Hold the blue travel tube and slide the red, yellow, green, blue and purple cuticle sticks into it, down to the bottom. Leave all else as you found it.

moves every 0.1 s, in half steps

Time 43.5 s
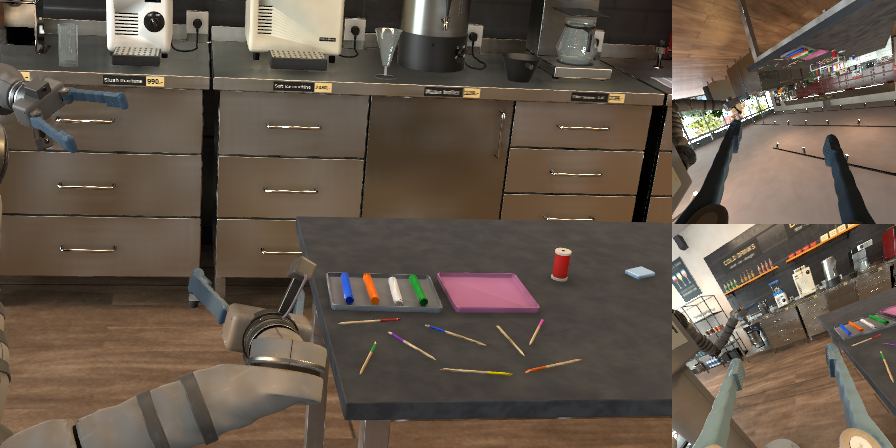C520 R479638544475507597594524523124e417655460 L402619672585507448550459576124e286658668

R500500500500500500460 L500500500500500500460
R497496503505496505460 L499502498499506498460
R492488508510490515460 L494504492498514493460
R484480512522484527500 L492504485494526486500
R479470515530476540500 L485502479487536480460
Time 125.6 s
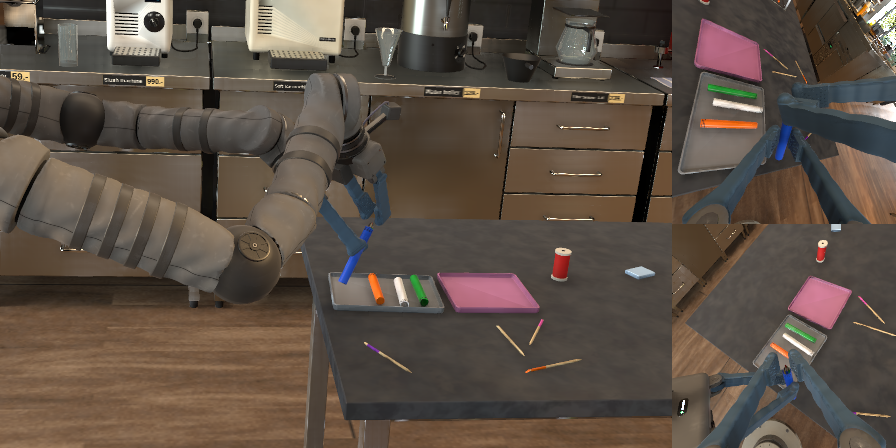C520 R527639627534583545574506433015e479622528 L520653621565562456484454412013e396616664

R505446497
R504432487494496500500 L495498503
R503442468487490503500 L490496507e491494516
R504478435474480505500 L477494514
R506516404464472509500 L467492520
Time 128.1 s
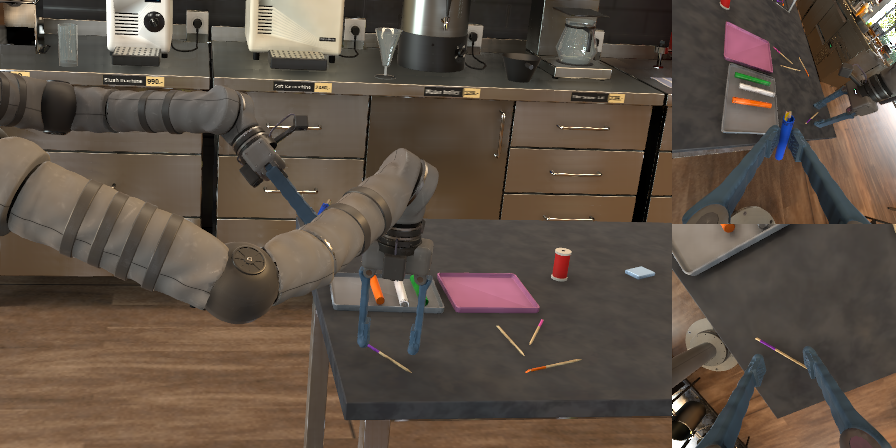C520 R532674577499600500598501482060e479623514 L502648632565562456484454412013e380615683

R500532500
R500526500
R500518500
R500512500
R500506500500510500500
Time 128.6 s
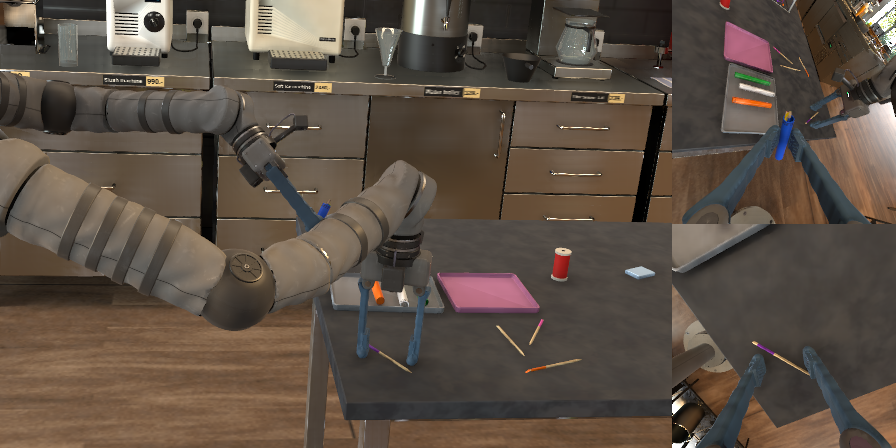C520 R532677577500600500598500482059e478625515 L502648632565562456484454412013e380615683

R500506500500522500500
R500506500500536500500
R499506498500544500500
R499506498500550500500
R499506498500552500500
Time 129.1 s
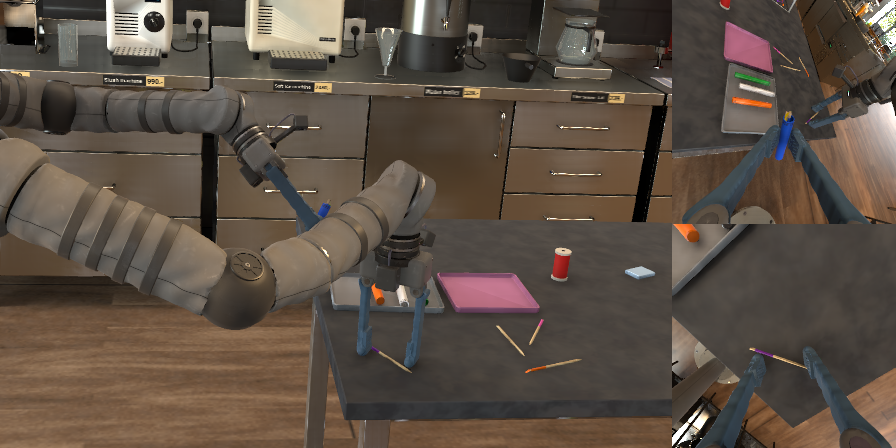C520 R532677577500600500591500459060e478625514 L502648632565562456484454412013e380615683

R500506500500554500500
R500506500500554500500
R500506500500554500500
R499506498500556500500
R500506500499554502500
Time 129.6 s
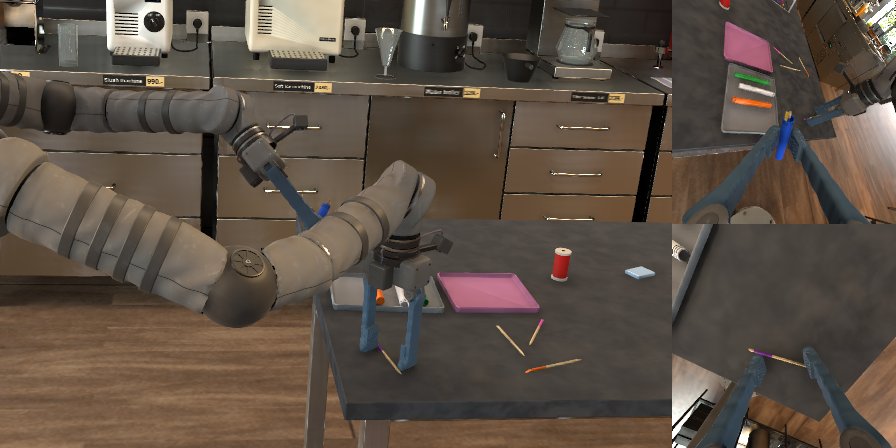C520 R532677577500600500571500430060e478624514 L502648632565562456484454412013e380615683

R500506500500554500500
R499506502500554500500
R498506499500554500500
R500506500500554500500
R498506499500554500500
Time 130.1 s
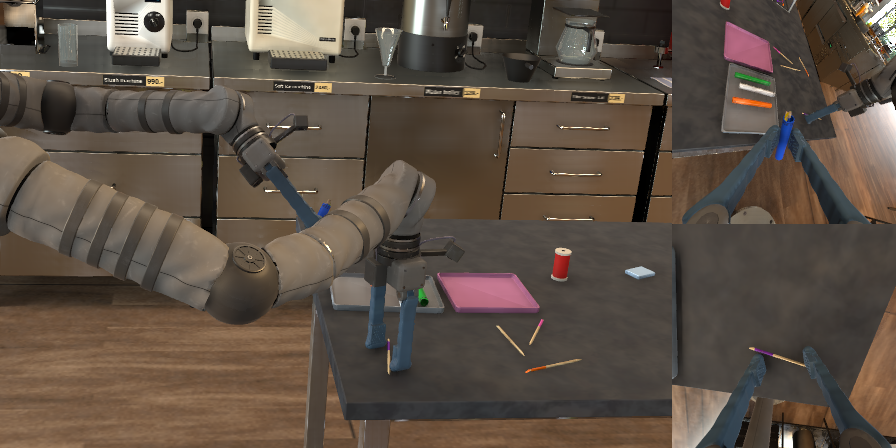C520 R532677577500600500542500409060e479622513 L502648632565562456484454412013e380615683

R498506499500554500500
R498506499500554500500
R500506500500554500500
R502506501500554500500
R500506500500554500500
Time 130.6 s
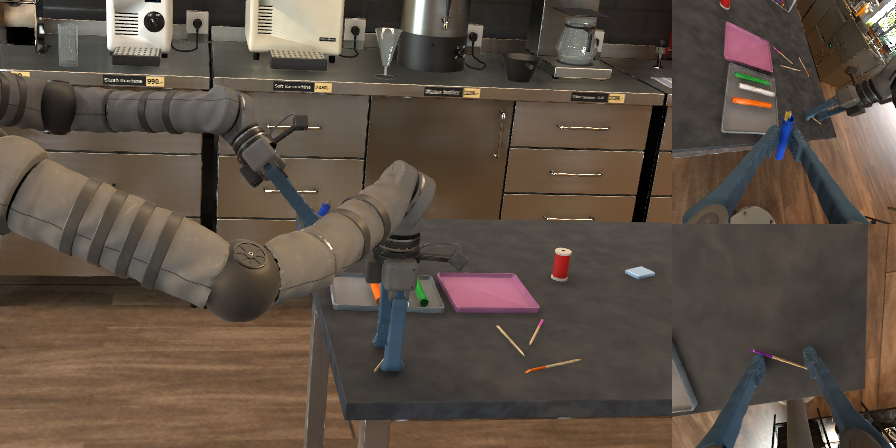C520 R532677577500600500512500401060e479621513 L502648632565562456484454412013e380615683

R498506499500554500500
R498506499500554500500
R501506498499554502500
R500506500501554502500
R500506500500554500500
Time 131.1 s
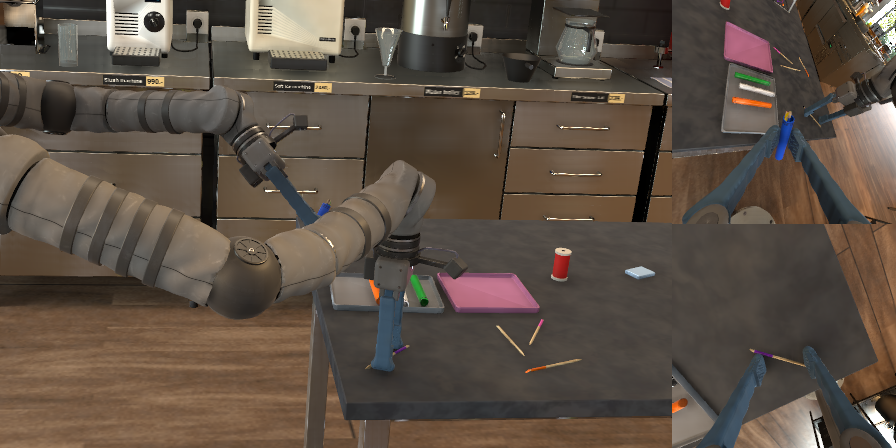C520 R532677577500600500473500404059e480620513 L502648632565562456484454412013e380615683

R500506500500554500500
R496506501500552500500
R498506501500552500500
R500506500500554500500
R497506503502554501500
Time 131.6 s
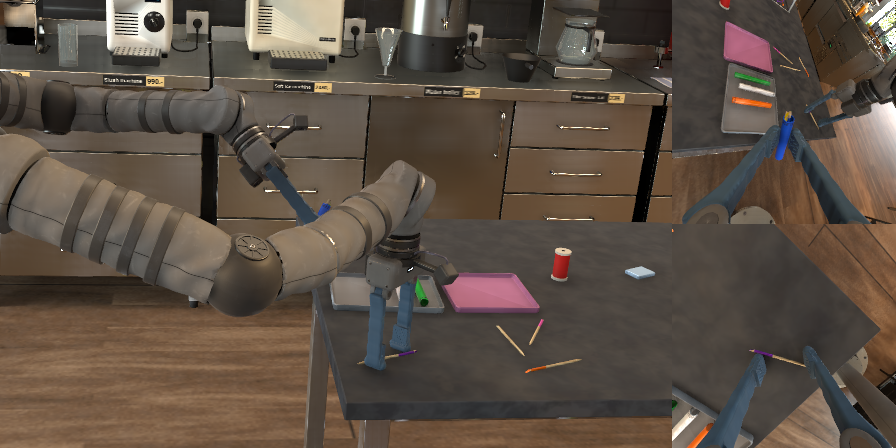C520 R532677577500600500441500419059e480619512 L502648632565562456484454412013e380615683

R500506500500554500500
R498506501502554501500
R499506502500554500500
R500506500500554500500
R499506504500552500500
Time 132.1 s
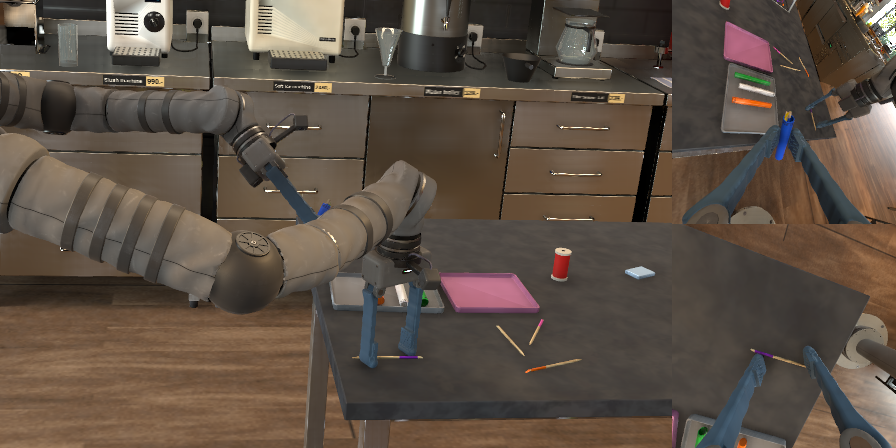C520 R532677577500600500417500445059e480618512 L502648632565562456484454412013e380615683

R499506502500552500500
R499506502502552501500
R500506500500554500500
R501506498500554500500
R498506501500554500500
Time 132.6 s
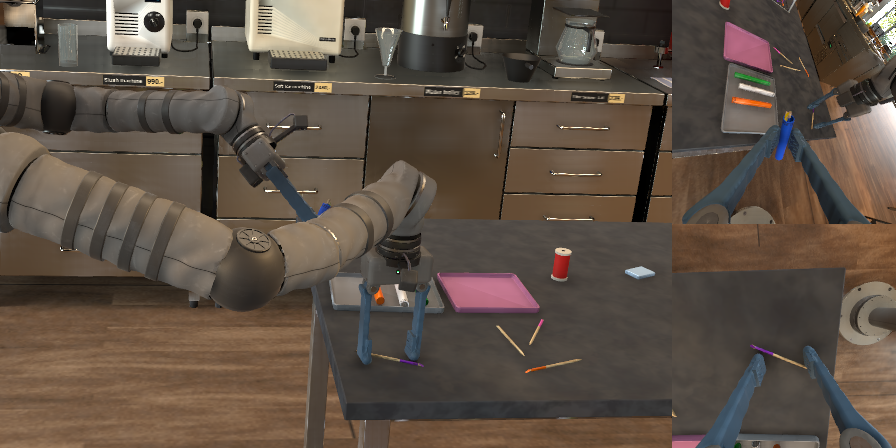C520 R532677577500600500404500474060e481617511 L502648632565562456484454412013e380615683

R497506503500552500500
R498506501500552500500
R499506502500552500500
R500506500500546500500
R501506502500536500500
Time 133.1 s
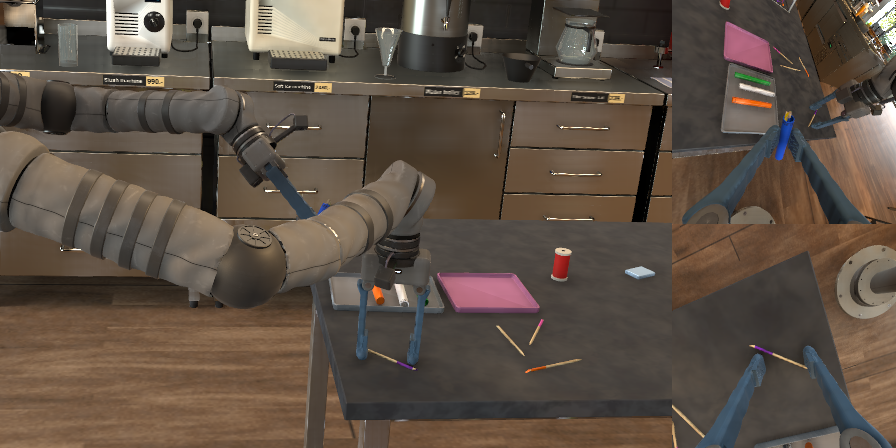C520 R532677577500600500401500510060e481616511 L502648632565562456484454412013e380615683

R501506502500524500500
hold
hold
hold
hold
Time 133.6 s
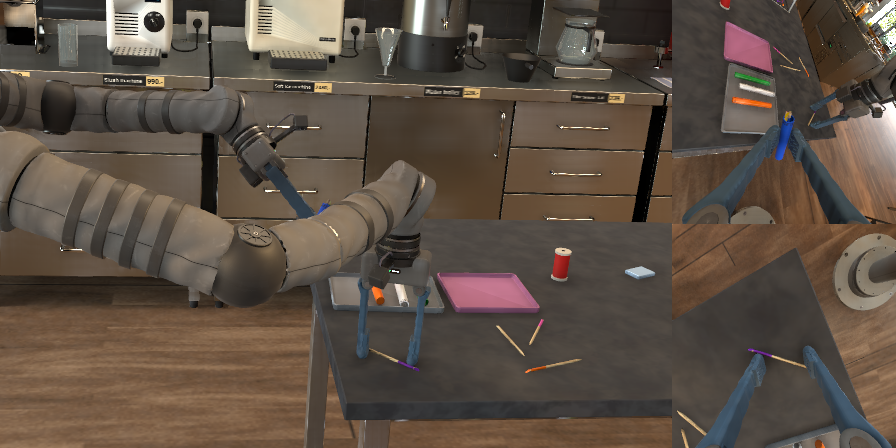C520 R532677577500600500402500518059e481615511 L502648632565562456484454412013e380615683

hold
hold
R500484500 L503496497503502497500
R503462497502498501490 L506492487505504491500
R508438492506484502490 L514484466509506484500
R514424485510468501460 L522482442512508478500
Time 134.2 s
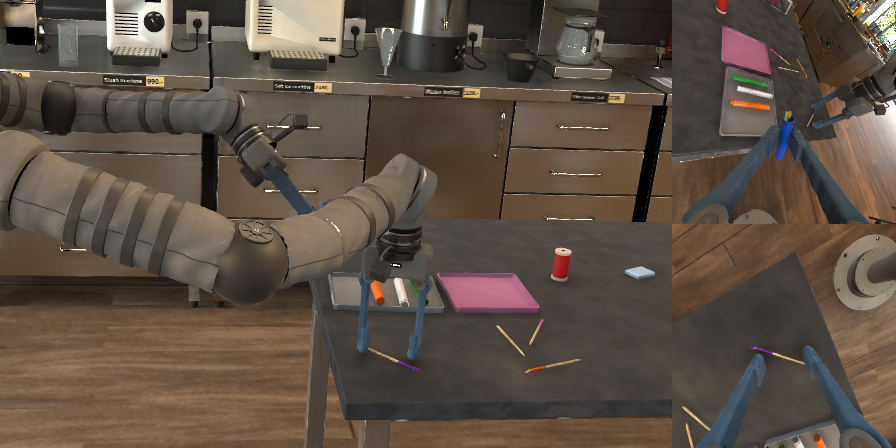C520 R532673577500600500401500516054e481614510 L503647631567560456481457412013e380616682

R520430479514450502500 L535482418518510474500
R522446473518436501500 L542488402518510472500e538506459
R524464473521428500500 L545496392521510470500
R525478472523426498500 L546506388518510472500
R522492475524424496500 L544520386520512472500
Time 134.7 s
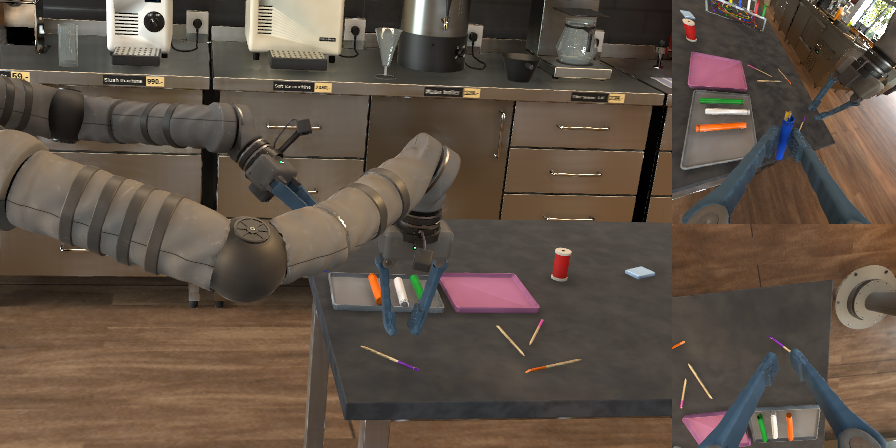C520 R536663572497599512403500476020e481611505 L511645613574553458468473409013e387617674

R519502476524424494500 L546532388520512472500
R516512480523426492500 L543544391520512472500
R511520482524428490500 L541552399520510474500
R505526489524434488500 L534556414519510476500
R499528496522444489500 L528556431516508480500
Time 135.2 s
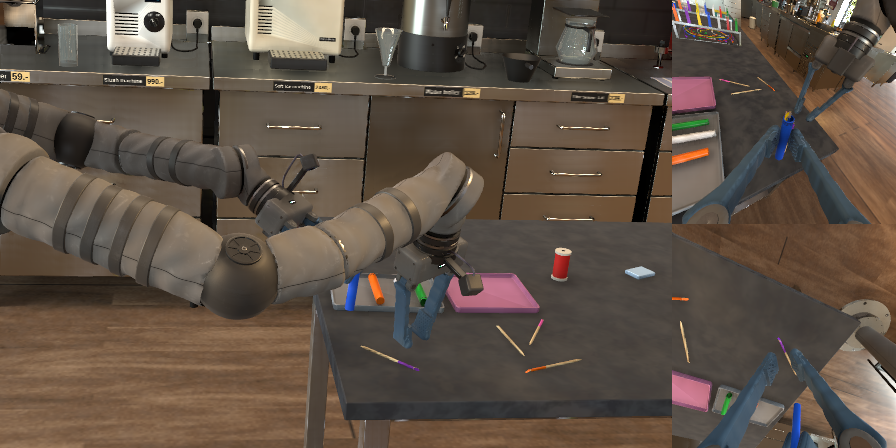C520 R539665568492597525426511434020e479615501 L519653592579546458458491410013e394625659

R493526502515460492500 L519548453513506485500
R492522506510476494500 L510538472507504490500
R492516506 L506524487
R495510505502494499500 L501514496
hold
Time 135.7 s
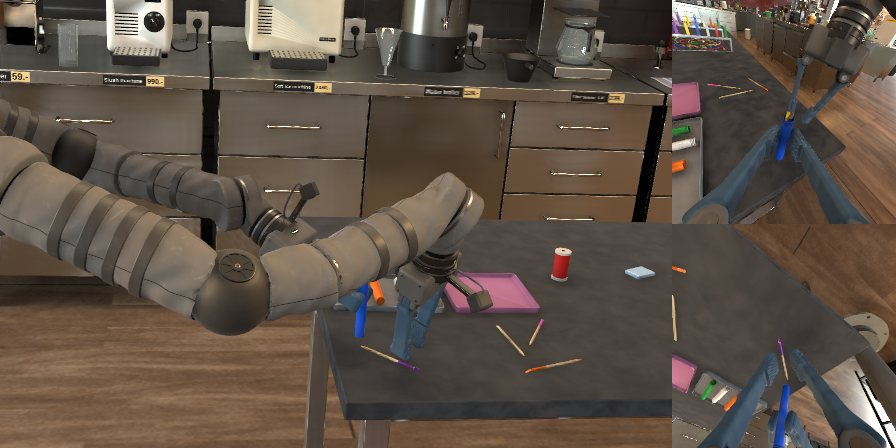C520 R538669569491595530440519422020e478619500 L522660586581542459455499411013e396629653

hold
L500502500
hold
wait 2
R501506502 L500504500
R502514507 L500510500
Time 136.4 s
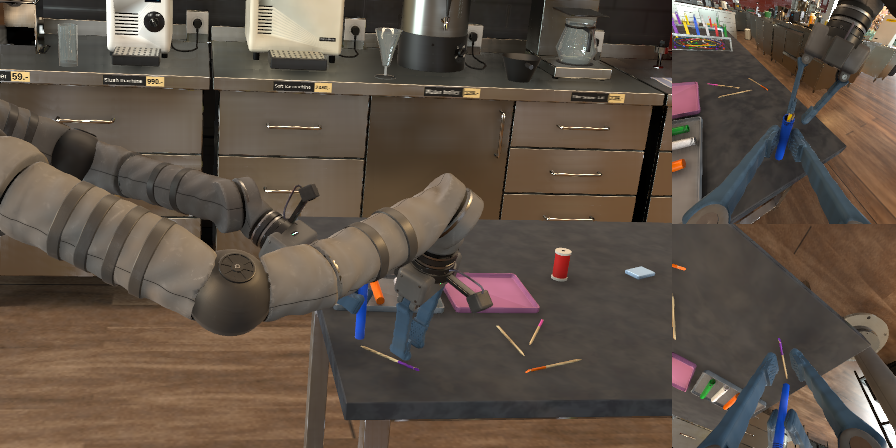C520 R538670569490595530440519422020e478619500 L522660586581542459455499411013e396629653

R504522509 L500514500502500501500
R503526511 L500514500
R503528511 L500512500
R503526511500498500500 L500510500
R502520509 L500508500
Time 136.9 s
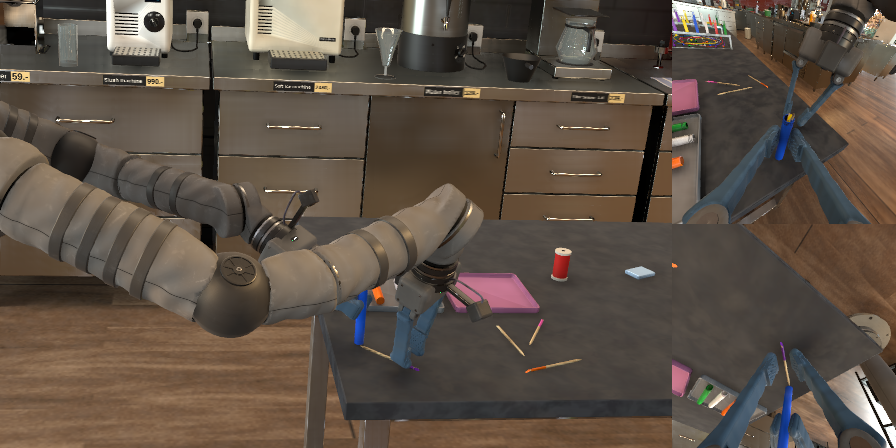C520 R538674571490595530441519422020e478621502 L522663586581543459455500411013e395630652

R502514507 L500508500
R501508502
R501506502499500498480 L500506500
hold
hold
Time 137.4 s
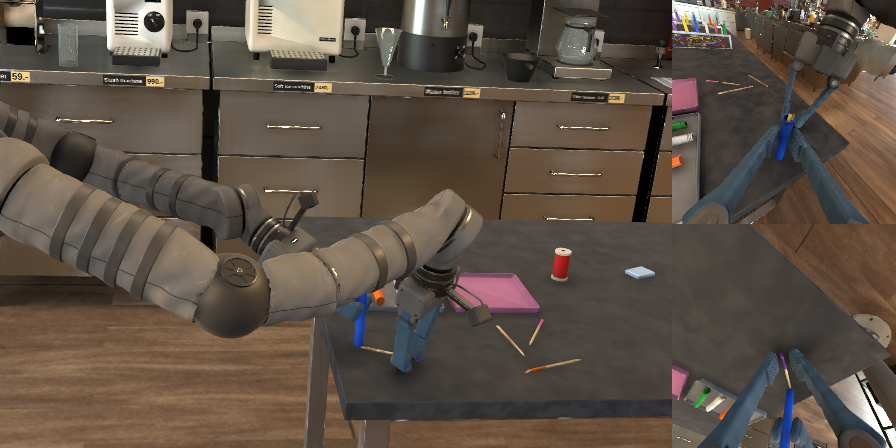C520 R539676572491595530441519421011e478622504 L522663586581542459455500411013e395631652

R500500500500500500500
hold
hold
L500504500
L500496500
R502496499 L500484500
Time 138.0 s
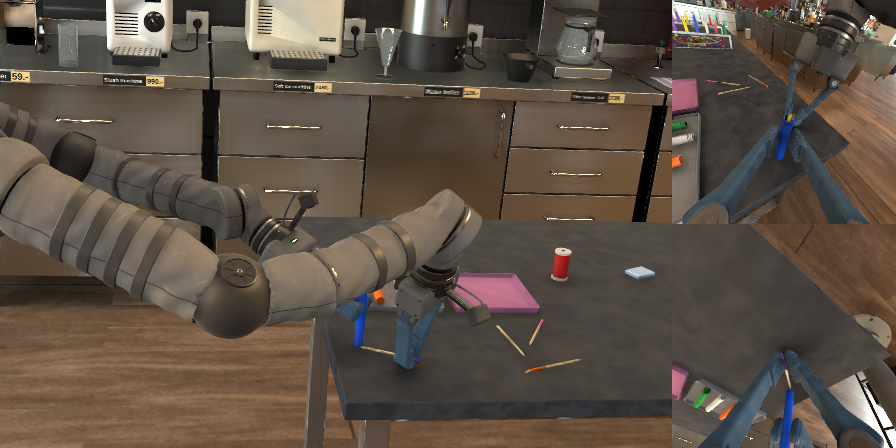C520 R539676572491595530441519421002e478622504 L522663586581542459455500411013e395631652

R513478491501500498500 L497472503499500502500
R525452484500496494500 L496462507496500505500
R529412492498484477500 L492462514493500510500
R528378506497470460500 L488464522489500518500
R517358530497458445500 L483470531485500523500
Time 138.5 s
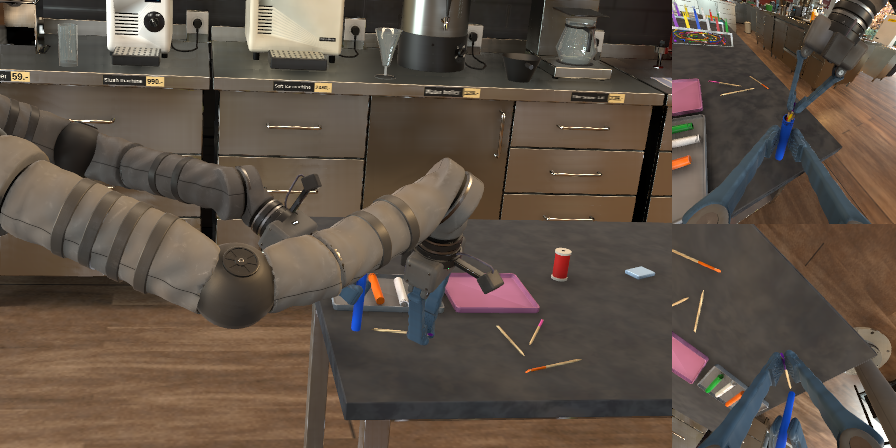C520 R543663571500596529452525416002e479618502 L520657588578545458455494411013e396627655

R506354547496450441500 L480474536482502526500
R496362565498446441500 L477482537482502528500
R489372578497442443500 L477486537482502528500
R484382589497440445500 L477490537482500526500e494470529
R479392596496436449500 L478494535482500526500
